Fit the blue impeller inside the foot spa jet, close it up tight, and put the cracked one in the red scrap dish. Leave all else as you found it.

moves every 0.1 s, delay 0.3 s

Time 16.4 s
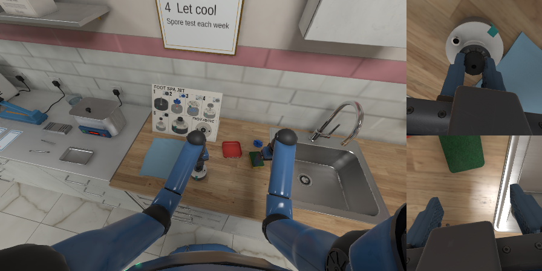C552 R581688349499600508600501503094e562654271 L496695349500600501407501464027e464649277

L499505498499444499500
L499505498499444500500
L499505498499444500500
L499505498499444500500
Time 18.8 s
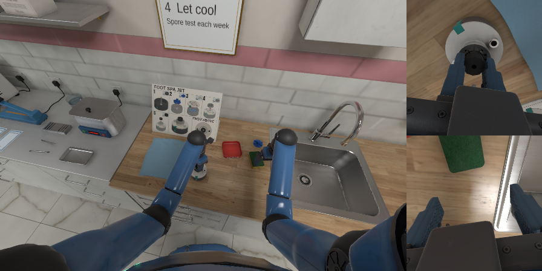C552 R581688349499600508600501503094e562654271 L496695349500600500435500576027e464649277

hold
L500499500500504499500
L500498500500523499500
L499498499501544500500
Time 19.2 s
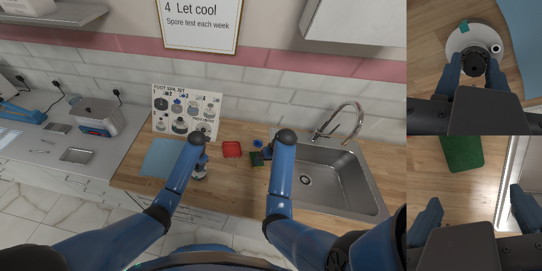C552 R581688349499600508600501503094e562654271 L496696349500600500428500569036e464649277

L499499499501554500500
L500500499500555500500
L500500500500555500500
L500500500500556500500
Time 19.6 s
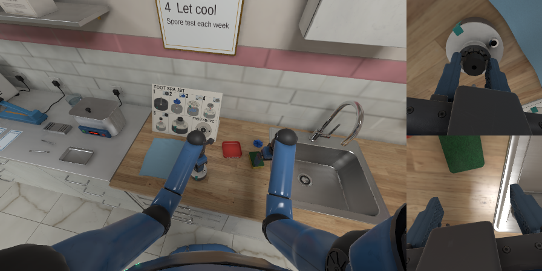C552 R581688349499600508600501503094e562654271 L496695348501600500456500590036e463649276

L500500500500556500500
L500500500501555500500
L500500500501555500500
L500499500500555501500
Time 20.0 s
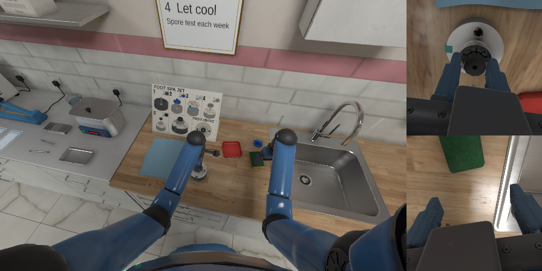C552 R581688349499600508600501503094e562654271 L496695348501600500538500593036e463649276

L500499500500555501500
L500500500500556500500
L500500500500556500500
L500500500500555500500
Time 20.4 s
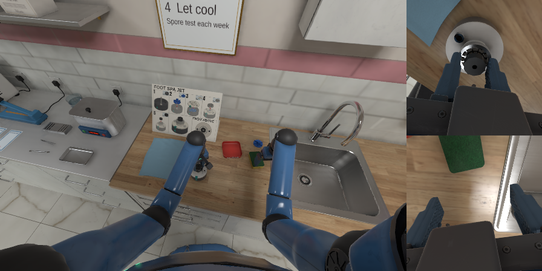C552 R581688349499600508600501503094e562654271 L496695349500600500594500533036e464649277

L500500499500555500500
L500500499501555500500
L500500500501556500500
L500500500500556500500
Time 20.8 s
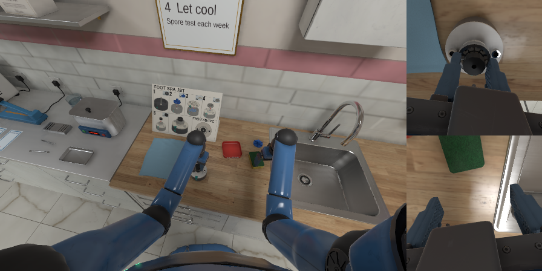C552 R581688349499600508600501503094e562654270 L496695349500600500587500451036e463649277

L500499500500555501500
L500499500500555501500
L500500500500556500500
L500500500500555500500
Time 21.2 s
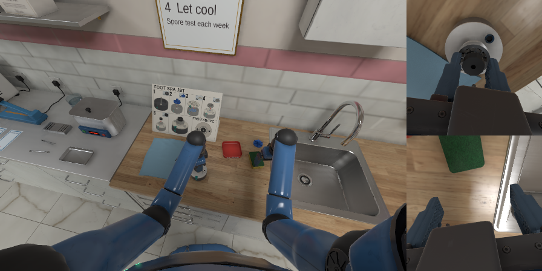C552 R581688349499600508600501503094e562654271 L496695349501600500521500402036e463649277

L500500499501555500500
L500499499501556500500
L500500500500556500500
L500500500500551500464
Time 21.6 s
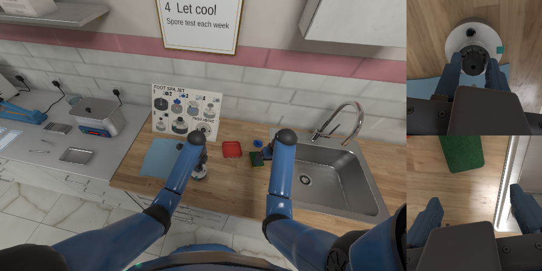C552 R581688349499600508600501503094e562654270 L496695349500600500441500419036e464649277

L500500500500532500500
hold
hold
hold
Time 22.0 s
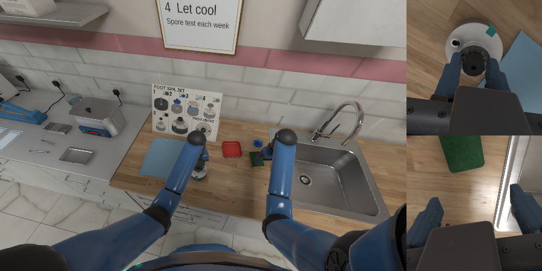C552 R581688349499600508600501503094e562654271 L496695349500600500401500488036e464649277

hold
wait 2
L500502499500477500500
L500504499500453500500
L500504499500445500500
